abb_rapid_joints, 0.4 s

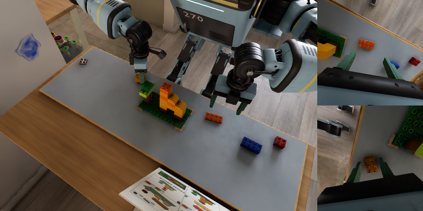R joints 129 36 -105 124 85 -78 -35, 412 -126 36, -1 -1 -100, 84 55 -1, 48. L joints 126 57 -88 126 91 -92 -99, 435 239 107, 1 1 -100, -22 98 0, 80. Torso joints 266. Base. Camera 877 240 660, -49 -29 -82, -53 85 1
T_ROB_R: MoveAbsJ [128.7,35.9,-104.5,124.0,85.2,-78.5,-35.1], vmax, fine, tool0;
T_ROB_R: g_MoveTo 48.4;
T_ROB_L: MoveAbsJ [126.2,56.7,-88.1,125.5,91.1,-91.9,-98.7], vmax, fine, tool0;
T_ROB_L: g_MoveTo 80.4;
Set_torso [266.2];
Set_base [0.0,0.0,0.0];

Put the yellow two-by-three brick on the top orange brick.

T_ROB_R: MoveAbsJ [127.9,35.7,-105.3,123.6,84.0,-77.7,-35.0], vmax, fine, tool0;
T_ROB_L: MoveAbsJ [126.0,56.7,-88.3,125.5,90.9,-91.7,-98.7], vmax, fine, tool0;
Set_torso [267.6];
